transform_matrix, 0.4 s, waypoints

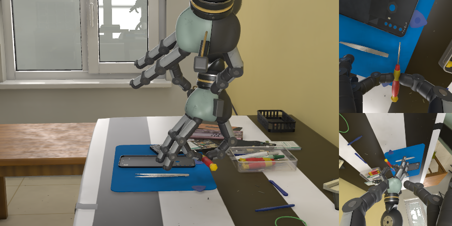R 407 -275 921, -2 58 -82, -99 10 9, 30, tips 0 -25 145, 23 101 131, 0 23 147, -23 101 131. L 431 -113 739, -10 -3 -99, 97 24 -10, 6, tips 0 14 129, 23 -81 144, 0 -10 130, -23 -79 144. Base. Camera 321 -1054 1051, 4 97 -22, 100 -4 0
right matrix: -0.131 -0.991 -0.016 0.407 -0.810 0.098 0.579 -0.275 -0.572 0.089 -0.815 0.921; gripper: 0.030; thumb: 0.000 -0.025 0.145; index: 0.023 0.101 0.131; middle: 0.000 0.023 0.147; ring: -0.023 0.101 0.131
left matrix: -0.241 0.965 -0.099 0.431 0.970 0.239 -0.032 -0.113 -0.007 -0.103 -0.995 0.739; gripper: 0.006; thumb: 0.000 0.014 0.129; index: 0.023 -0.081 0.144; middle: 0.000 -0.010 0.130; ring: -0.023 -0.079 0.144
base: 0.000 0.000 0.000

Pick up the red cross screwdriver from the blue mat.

right matrix: -0.411 -0.911 -0.045 0.417 -0.724 0.296 0.623 -0.235 -0.553 0.289 -0.781 0.928; index: 0.023 0.103 0.128; middle: 0.000 0.022 0.147; ring: -0.023 0.103 0.128
left matrix: -0.191 0.980 -0.060 0.437 0.963 0.175 -0.207 -0.080 -0.193 -0.097 -0.976 0.792; gripper: 0.000; thumb: 0.000 0.009 0.125; index: 0.023 -0.078 0.145; middle: 0.000 0.000 0.125; ring: -0.023 -0.079 0.145
